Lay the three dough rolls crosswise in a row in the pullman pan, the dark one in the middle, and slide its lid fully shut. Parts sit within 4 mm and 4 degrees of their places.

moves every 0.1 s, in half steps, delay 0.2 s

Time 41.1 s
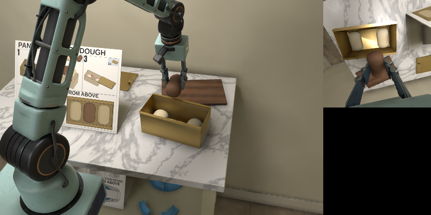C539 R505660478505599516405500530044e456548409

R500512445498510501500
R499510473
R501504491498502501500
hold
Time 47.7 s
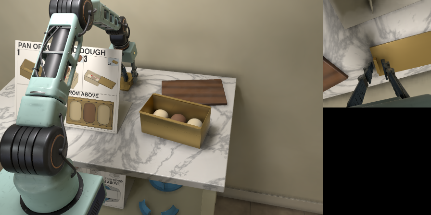C539 R458693539507597524405500530030e440581448

hold
hold
hold
hold
hold
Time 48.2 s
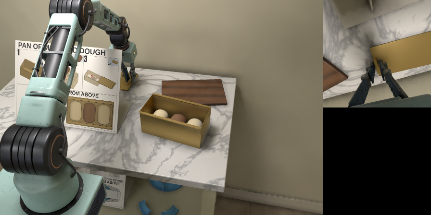C539 R458693539507597524405500530012e440581448

hold
hold
R503476501
R513450500
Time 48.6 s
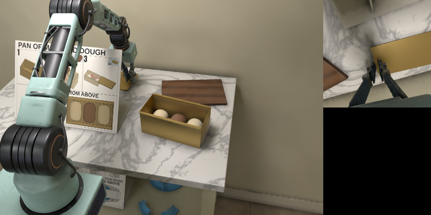C539 R458693539507597524405500530011e440581448

R541430496500500500500
R572430487
R589440477
R594450467501502502500
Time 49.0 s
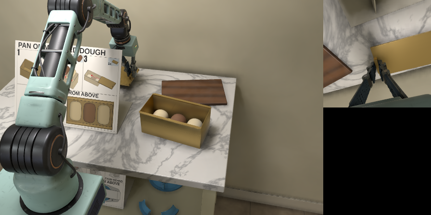C539 R462684539508597523405501530011e441578445

R595458458501504502500
R592466453501508502500
R593472446501510502500
R590474443501510502500
